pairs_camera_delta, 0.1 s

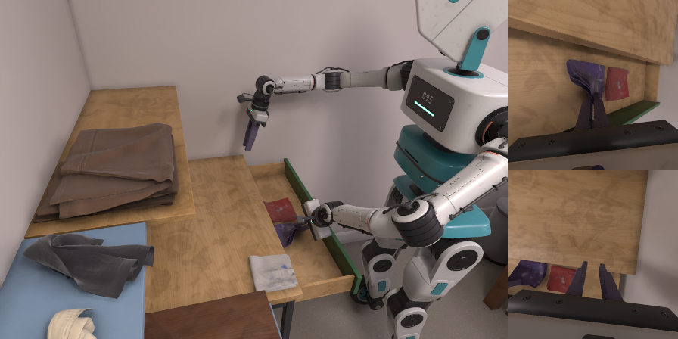R -28 -98 1344, -27 83 48, -25 -54 80, 29. L 170 218 1228, -28 34 90, -32 -91 25, 4. Base. Camera 1575, 3 -83 -55

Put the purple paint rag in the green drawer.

R: position x=+0 y=+0 z=+0 | L: position x=+8 y=+5 z=+0 rotation rx=-0.4 ry=+0.2 rz=-0.2 grip=-3 | base forward=+0 left=+0 turn_left=+0.0
